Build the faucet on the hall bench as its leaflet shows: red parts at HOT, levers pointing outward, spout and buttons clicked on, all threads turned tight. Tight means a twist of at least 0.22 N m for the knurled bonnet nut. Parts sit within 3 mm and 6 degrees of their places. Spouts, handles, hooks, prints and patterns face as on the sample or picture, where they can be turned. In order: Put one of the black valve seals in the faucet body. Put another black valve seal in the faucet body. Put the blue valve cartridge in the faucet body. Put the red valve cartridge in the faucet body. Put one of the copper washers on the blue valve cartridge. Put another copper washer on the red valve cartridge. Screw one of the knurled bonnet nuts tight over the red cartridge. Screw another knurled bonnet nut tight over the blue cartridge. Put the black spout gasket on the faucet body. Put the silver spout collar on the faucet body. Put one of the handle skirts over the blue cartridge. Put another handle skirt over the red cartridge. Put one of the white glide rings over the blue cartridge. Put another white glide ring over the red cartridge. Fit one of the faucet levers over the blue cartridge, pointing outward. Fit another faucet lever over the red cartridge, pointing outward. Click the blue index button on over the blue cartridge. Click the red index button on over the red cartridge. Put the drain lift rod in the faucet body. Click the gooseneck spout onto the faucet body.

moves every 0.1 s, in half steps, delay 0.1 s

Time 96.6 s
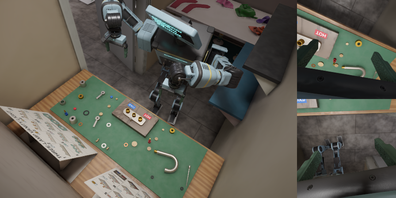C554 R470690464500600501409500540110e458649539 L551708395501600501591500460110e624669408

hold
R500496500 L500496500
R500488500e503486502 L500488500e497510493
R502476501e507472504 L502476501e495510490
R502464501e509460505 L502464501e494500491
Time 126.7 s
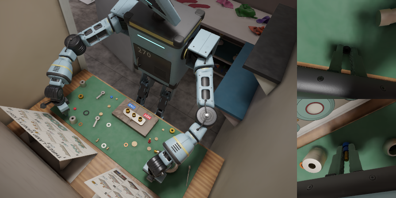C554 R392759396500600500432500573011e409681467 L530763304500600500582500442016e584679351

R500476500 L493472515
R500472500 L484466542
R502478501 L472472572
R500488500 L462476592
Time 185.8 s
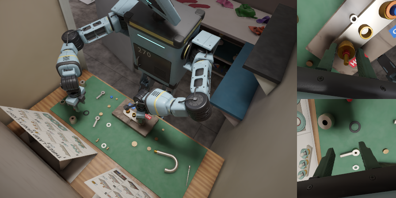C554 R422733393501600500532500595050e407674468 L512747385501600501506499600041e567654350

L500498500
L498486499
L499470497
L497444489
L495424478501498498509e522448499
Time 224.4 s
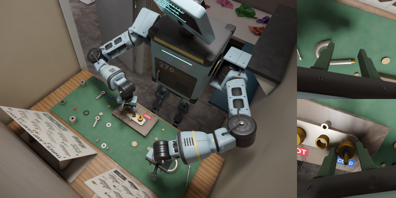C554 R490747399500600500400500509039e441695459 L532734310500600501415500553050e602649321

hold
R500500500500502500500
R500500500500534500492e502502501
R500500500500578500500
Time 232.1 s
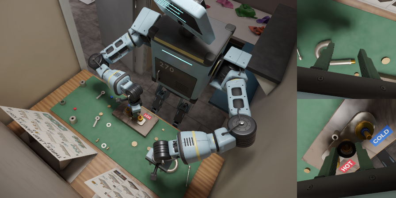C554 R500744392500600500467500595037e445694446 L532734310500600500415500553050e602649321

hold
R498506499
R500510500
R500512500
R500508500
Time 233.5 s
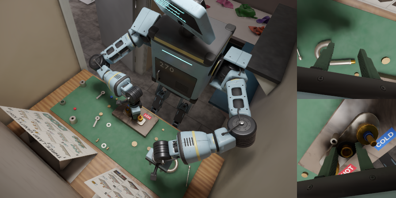C554 R500749392500600500467500595037e445696447 L532734310500600501415500553050e602649321

R500510500
hold
hold
R500502500498500499510
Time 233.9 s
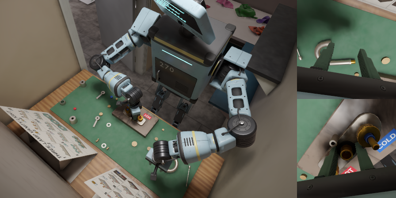C554 R500751392500600500467500595037e446697447 L532734310500600500415500553050e602649321

hold
hold
hold
R499500502
R499486502
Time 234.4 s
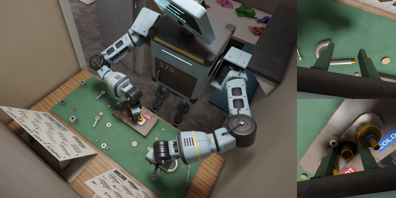C554 R500751392501600500467500595047e446697447 L532734310500600501415500553050e602649321

R497466501
R492438502e485468491
R481416505500500500504e477454495
R460408508
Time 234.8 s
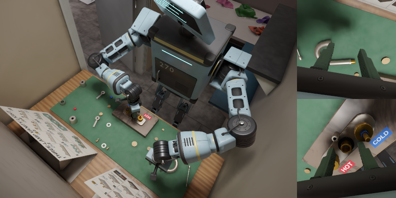C554 R498739392500600499467501595051e442691446 L532734310500600501415500553050e602649321

R438418513
R416444519
R402472522
R394498524
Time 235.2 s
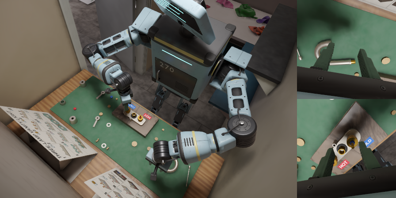C554 R481726396501600499467501595051e435682458 L532734310500600501415500553050e602649321

R394514524
R394524524
R394528524
R395530522
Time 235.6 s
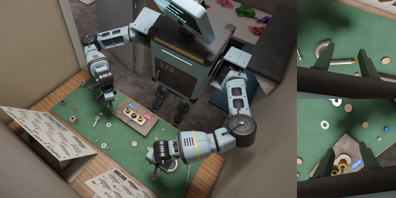C554 R461729400501600500467501595051e432679470 L532734310500600501415500553050e602649321

R395530522e497482547
R397530523
R397528523
R397530523
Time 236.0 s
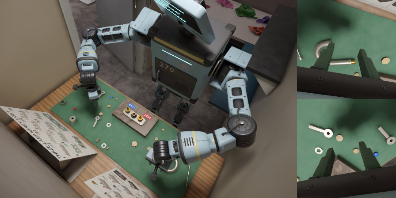C554 R436737406501600500467501595051e432676483 L532734310500600500415500553050e602649321

R395530522
R395530522
R397528523
R397530523
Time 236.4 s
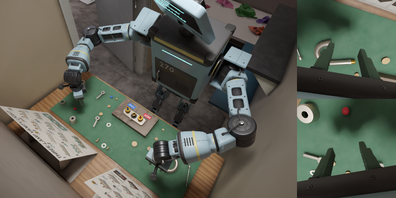C554 R413743411501600499467501595051e432676485 L532734310500600500415500553050e602649321

R397530523
R395530522e498504468
R398528522
R411528518501500503500
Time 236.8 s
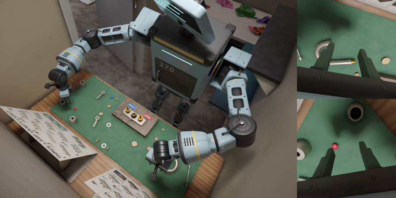C554 R393749415501600499467501595051e432677481 L532734310500600500415500553050e602649321

R431528514
R458526507
R483524501
R496516500
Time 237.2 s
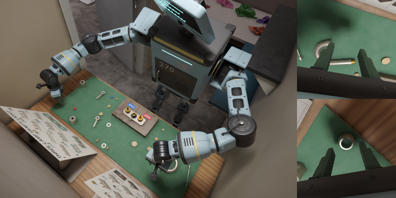C554 R380755418501600500467501595051e433680472 L532734310500600500415500553050e602649321

hold
hold
hold
R501508498
R501518498
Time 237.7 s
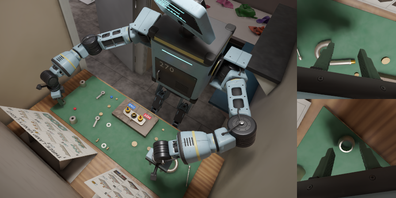C554 R380756418500600500467500595051e433681470 L532734310500600500415500553050e602649321

R501526498
R500528500
R500522500
R500514500
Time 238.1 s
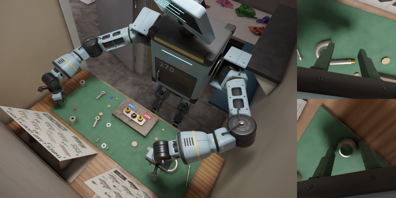C554 R380762418500600500467500595051e434684468 L532734310500600501415500553050e602649321

R500506500
hold
hold
R500500500500500500481
hold
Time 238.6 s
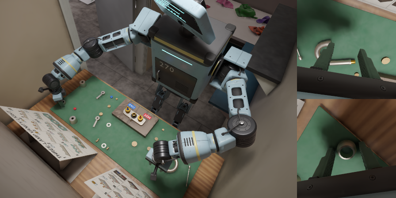C554 R380763418500600500468500595051e434684467 L532734310500600500415500553050e602649321

hold
hold
hold
hold
R501486498
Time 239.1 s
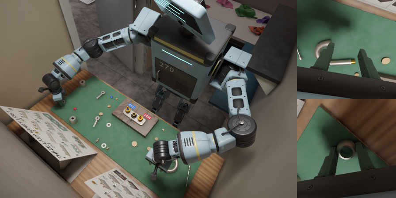C554 R380763418500600500468500595037e434684467 L532734310500600501415500553050e602649321

R506466499
R517440496
R535424493
R562428487e489464552
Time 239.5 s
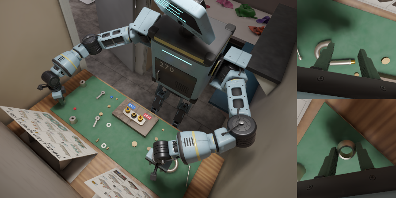C554 R383754417500600500468500595037e433681472 L532734310500600501415500553050e602649321

R584444481
R600466479
R606478476
R609484475
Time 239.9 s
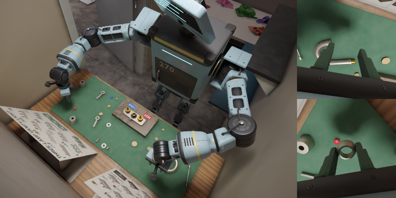C554 R401743413500600500467500595037e432675482 L532734310500600501415500553050e602649321

R609484475
R606486476
R606486476e498500492
R608486477
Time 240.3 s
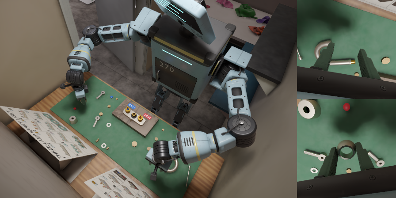C554 R424740408500600500468500595037e432676485 L532734310500600501415500553050e602649321

R606484476
R606482476
R606484476
R606484476
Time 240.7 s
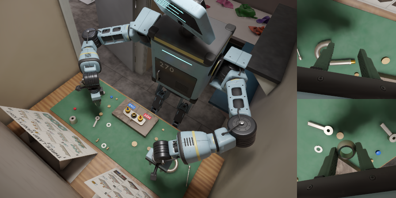C554 R450736403500600500468500595037e432678478 L532734310500600500415500553050e602649321

R606484476
R606484476e508516434
R606484476e512516427
R606484476e519520423
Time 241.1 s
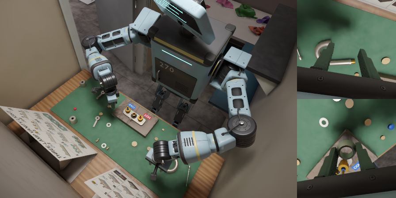C554 R473732398500600500468500595037e434682464 L532734310500600501415500553050e602649321

R606486476e527522418
R603502477e533528419
R595522479e538534427
R568544485
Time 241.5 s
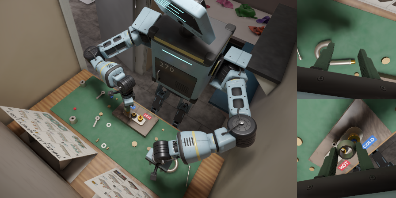C554 R495733393500600500468500595037e441688447 L532734310500600501415500553050e602649321

R539556491
R517550496
R506534499
R500514500
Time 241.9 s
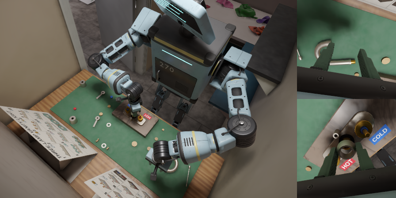C554 R500742392500600500468500595037e444693445 L532734310500600500415500553050e602649321

R500504500
hold
hold
R500506500
R500510500
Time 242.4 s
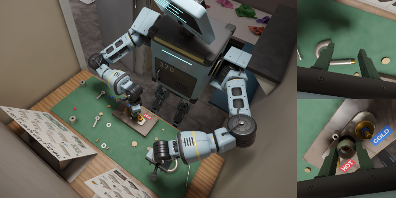C554 R500744392500600500468500595037e445695446 L532734310500600500415500553050e602649321

R500512500
R500508500
hold
hold
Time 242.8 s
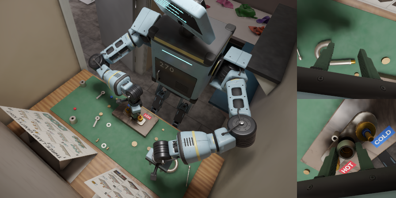C554 R500746392500600500468500595037e445695446 L532734310500600501415500553050e602649321

hold
R500510500
R500518500
R500520500
R500514500
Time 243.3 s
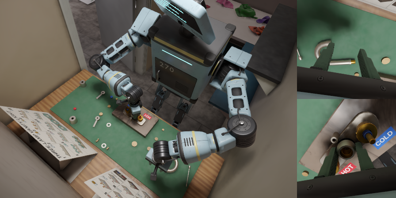C554 R500748392500600500468500595037e445696446 L532734310500600501415500553050e602649321

R500508500
hold
hold
R500502500500500500510
R500502500500500500509
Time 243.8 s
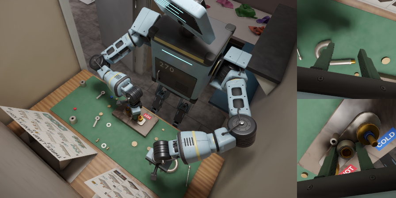C554 R500749392500600500467500595037e446697447 L532734310500600500415500553050e602649321

hold
hold
R500496500
R500484500
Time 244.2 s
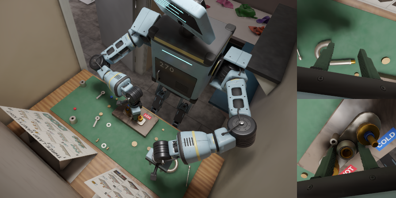C554 R500749392500600500467500595046e446697447 L532734310500600501415500553050e602649321

R500468500
R500440500e489472487
R493418500500500500508e483460485
R469416497
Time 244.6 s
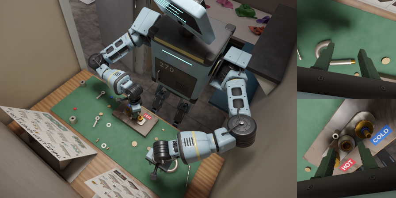C554 R499738392500600500467500595046e443692445 L532734310500600500415500553050e602649321

R441434497
R416468495
R401502493
R395520492
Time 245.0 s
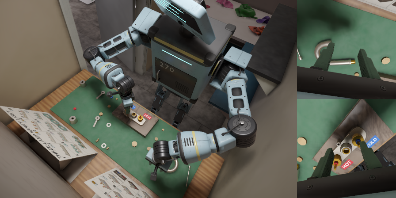C554 R483730391500600500467500595054e437685452 L532734310500600501415500553050e602649321

R395522492
R395524492
R395524492
R395524492
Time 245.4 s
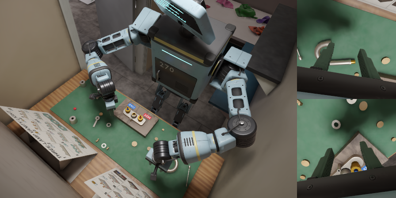C554 R461735389501600500467500595054e434683461 L532734310500600500415500553050e602649321

R396524493e493486519
R395524495
R396522493
R395524492
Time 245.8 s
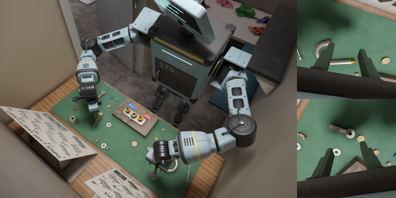C554 R438740387501600500467500595054e433681464 L532734310500600500415500553050e602649321

R395524492
R396522493
R399522492
R413522493
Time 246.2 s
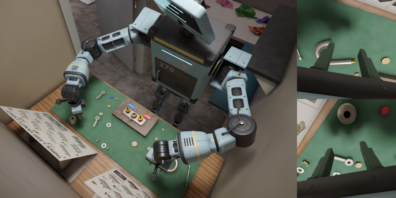C554 R416745386501600500468500595054e434681460 L532734310500600500415500553050e602649321

R433524494
R463524496
R486522496
R499514497
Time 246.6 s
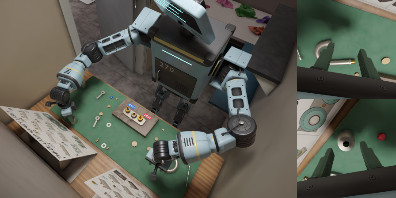C554 R406750385501600500468500595054e436682455 L532734310500600500415500553050e602649321

hold
hold
hold
R500508500
R500518500
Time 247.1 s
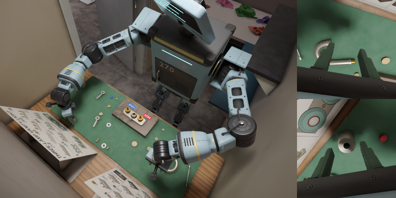C554 R406751385500600500468500595054e436683454 L532734310500600500415500553050e602649321

R500526500
R500528500
R500522500
R500514500
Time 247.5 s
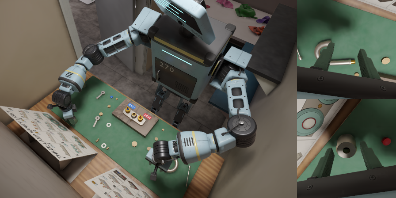C554 R406757385500600500467500595054e437685453 L532734310500600501415500553050e602649321

R500506500
hold
R500500500500500500481
hold
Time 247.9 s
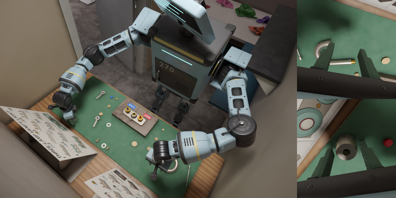C554 R406757385500600500467500595054e438685453 L532734310500600500415500553050e602649321

hold
hold
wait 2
R504486500
R513472501e489482514
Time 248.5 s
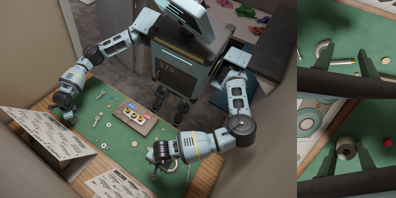C554 R406757385500600500467500595041e437685454 L532734310500600501415500553050e602649321

R541462506
R570460512
R591462516
R600464517
